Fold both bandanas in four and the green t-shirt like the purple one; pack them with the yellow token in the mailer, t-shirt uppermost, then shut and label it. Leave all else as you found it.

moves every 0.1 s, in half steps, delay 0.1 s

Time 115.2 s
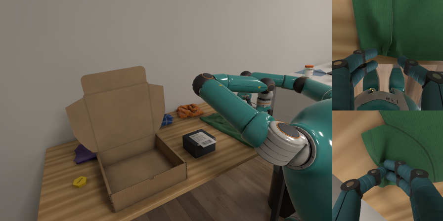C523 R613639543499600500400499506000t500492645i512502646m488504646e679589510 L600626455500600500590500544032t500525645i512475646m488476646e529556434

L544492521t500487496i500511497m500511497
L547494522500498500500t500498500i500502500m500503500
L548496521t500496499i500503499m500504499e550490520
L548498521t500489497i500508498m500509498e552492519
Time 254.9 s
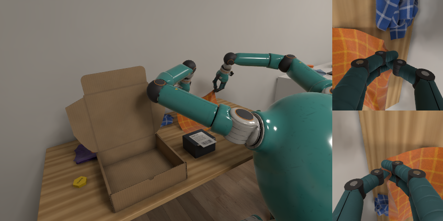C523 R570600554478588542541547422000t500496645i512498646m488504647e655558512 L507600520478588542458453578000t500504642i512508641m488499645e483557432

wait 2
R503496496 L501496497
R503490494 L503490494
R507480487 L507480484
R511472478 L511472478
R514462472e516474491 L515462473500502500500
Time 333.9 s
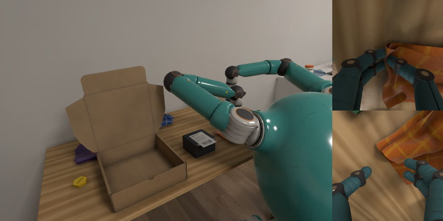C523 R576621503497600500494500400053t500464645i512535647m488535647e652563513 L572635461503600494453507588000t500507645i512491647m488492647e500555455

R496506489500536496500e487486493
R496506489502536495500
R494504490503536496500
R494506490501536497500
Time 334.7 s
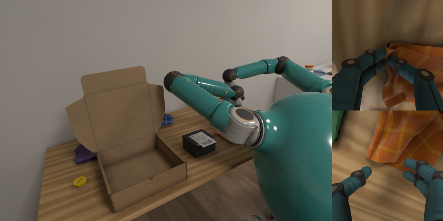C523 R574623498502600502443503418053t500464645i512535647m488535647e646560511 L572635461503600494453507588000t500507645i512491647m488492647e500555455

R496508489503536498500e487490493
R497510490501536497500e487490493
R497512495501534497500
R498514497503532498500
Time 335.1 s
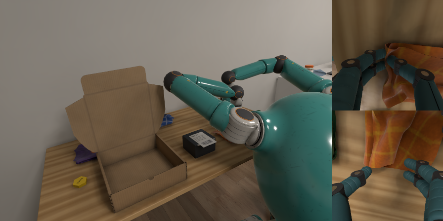C523 R574625496505600503423505436053t500464645i512535647m488535647e644558510 L572635461503600494453507588000t500507645i512491647m488492647e500555455

R498518497503530498500
R499528498502518499500
R500540500501506497500
R500538500
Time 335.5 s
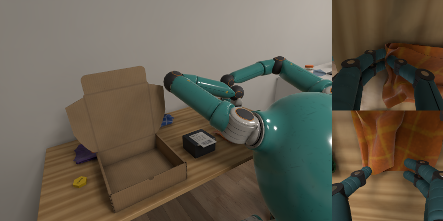C523 R574630495507600504414508450053t500464645i512535647m488535647e641559510 L572635461503600494453507588000t500507645i512491647m488492647e500555455

R500526500
R500512500
hold
R500500500
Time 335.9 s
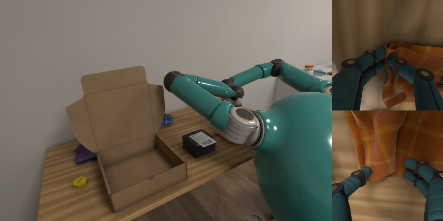C523 R574635495508600504414509450053t500464645i512535647m488535647e640562510 L572635461503600494453507588000t500507645i512491647m488492647e500555455

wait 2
R498502501
R497506499499500503500
R499508498498500505500
R500508500
Re503500501
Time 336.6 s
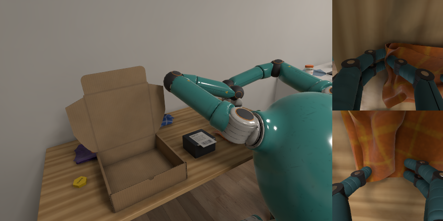C523 R573636495505600503414506450053t500464645i512535647m488535647e641563511 L572635461503600494453507588000t500507645i512491647m488492647e500555455

hold
R500500500
hold
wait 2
R500502500498500501500t500492500i500508500m500508500
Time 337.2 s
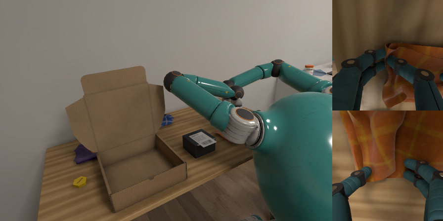C523 R573637495505600503414506450053t500464645i512535647m488535647e641563511 L572635461503600494453506588000t500507645i512491647m488492647e500555455

R501502502t500483500i500517500m500517500
R501500502498500501500t500477500i500523500m500524500
Rt500478500i500523500m500523500
Rm500516499
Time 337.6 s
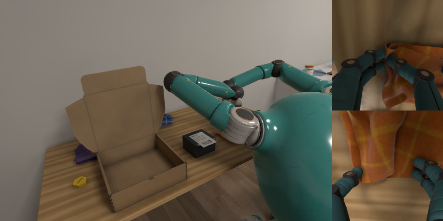C523 R573637496505600502414505450092t500445646i512554647m488554647e642564511 L572635461503600494453507588000t500507645i512491647m488492647e500555455

Rt500490499i500508499
Rt500494499
hold
hold
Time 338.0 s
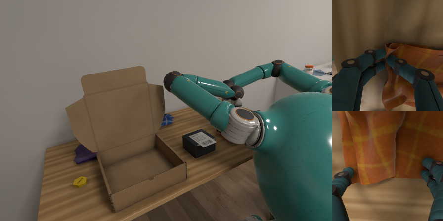C523 R573637496504600502414505450115t500433645i512565647m488566647e642564511 L572635461503600494453506588000t500507645i512491647m488492647e500555455

hold
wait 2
Rt500500499
hold
hold
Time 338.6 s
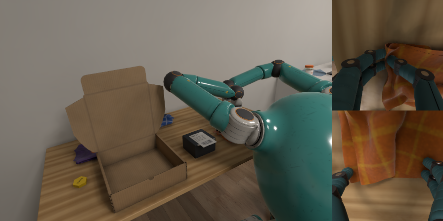C523 R573637496505600502414505450116t500432645i512566646m488566646e642564511 L572635461503600494453507588000t500507645i512491647m488492647e500555455

R498500501499500503500t500501501
hold
R500500500
hold
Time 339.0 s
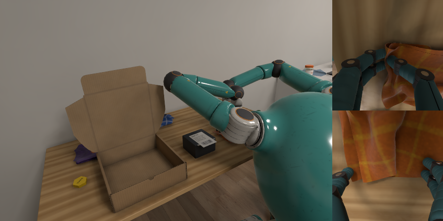C523 R573637496503600502413504450115t500433645i512566646m488566646e642564511 L572635461503600494453507588000t500507645i512491647m488492647e500555455

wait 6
R500492500t500508500i500491500m500491500 L500500500499500498500t500478487i500518490m500518490
R500482500t500512500i500488500m500488500 Lt500497496i500501496m500501497
R500468500i500488500m500488500 Lt500520501i500482499m500481500
R500456500t500507500i500488500m500488500e505472493 Lt500528502i500477500m500477500
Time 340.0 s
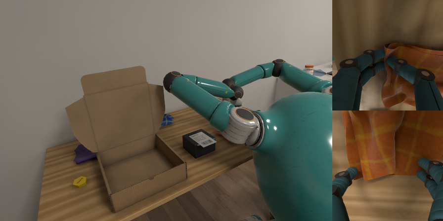C523 R573634496503600502413504450097t500442646i512556646m488557646e643563511 L572635461504600494453507588001t500508643i512490646m488490646e499555454

R502446503503498505500t500505500i500488500m500488500 L503500496499500498500t500528502i500476501m500475501
R507442508506494510500t500505500i500495500m500495500 L503500494t500514500i500487500m500486500
R519442522509490516500t500507500i500495500m500495500 L504500491497500499500m500494500
R530444534511490519500t500508500 L505500493497500499500m500499500
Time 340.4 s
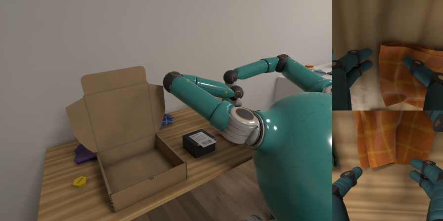C523 R574623497498600505415501448080t500449646i512546646m488546646e646557510 L572635460504600493453508588053t500536645i512466646m488465647e499555454

R537448541513488523500t500507500i500490500m500490500 L505500493497500499500
R539452545513488523500t500499500i500499500m500499500e590486498 L505500493497500499500
R536458540513486520500t500501500 L505500493497500499500
R531460531514484517500 L504498491496500497500
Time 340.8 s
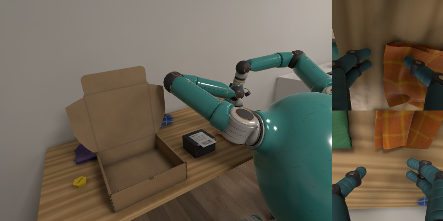C523 R581612506481597513420492440069t500454646i512540647m488541647e664553511 L574635458505599491453510588054t500536645i512465646m488465647e500556455

R525462525513482516500 L502498492
R523464521515482515500 L503500494
R522464520515482515500t500501500 L505500493497500499500
R522466520517482514500 L505500493496500497500
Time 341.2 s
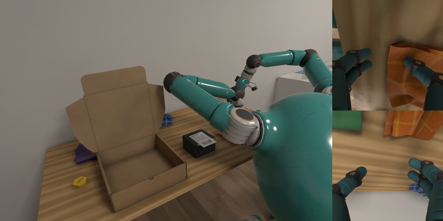C523 R587603512467592520430491429070t500455646i512543646m488543646e678553509 L574635456506599489453512588054t500536645i512465646m488465647e500556455

R521468518516480512500 L505500493
R520470516516480512500 L504500491497500499500
R519470514515482515500 L504500491497500499500
R518474513515482515500e551504481 L503498494497500499500
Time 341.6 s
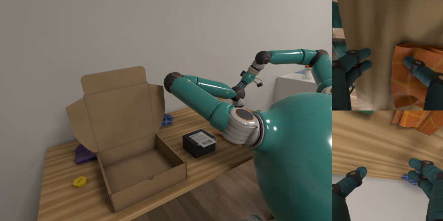C523 R591596516455586525442494419069t500456646i512543646m488543646e690554506 L575635454507599487453515587054t500536645i512465646m488465647e500556455

R516476512514482513500 L503492494
R512480509514482513500 L502486495
R511486508513484511500 L499474498
R507488505509488509500 L499462503
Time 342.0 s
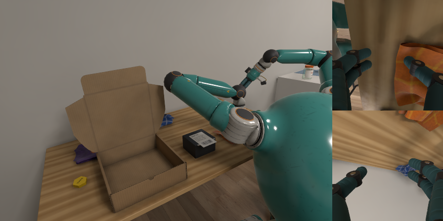C523 R594591518444578528454498411069t500456646i512543646m488543646e700556502 L576633453507599486454516587054t500536645i512465646m488465647e500555455

R504492503506492506500 L496448509
R503496501504494503500 L492444514e492472473
L494462510
R500500500 L497486504
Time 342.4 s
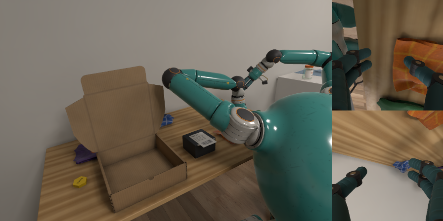C523 R595590518439575527459500409069t500456646i512543646m488543646e704557500 L575622455508599487454516587054t500536645i512465646m488465647e499551451

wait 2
R500500500
hold
L500502500
hold
